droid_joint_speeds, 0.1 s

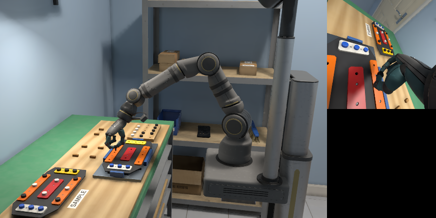R joints 16 23 25 101 25 31 -58, 529 125 73, -1 0 -100, 71 70 -1, 5, tips 15 26 90, 15 50 91, 6 38 54. Torso joints 496. Base. Camera 155 1283 608, 15 -94 -30, -99 -16 1

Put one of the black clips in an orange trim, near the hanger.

[-0.30, 0.18, -0.10, -0.21, -0.19, -0.07, 0.30, 1.00, 0.000, 0.000, 0.000, 0.000, 0.000, 0.000, 0.000, 0.000, 0.000, 0.000, 0.000, 0.000, 0.00]
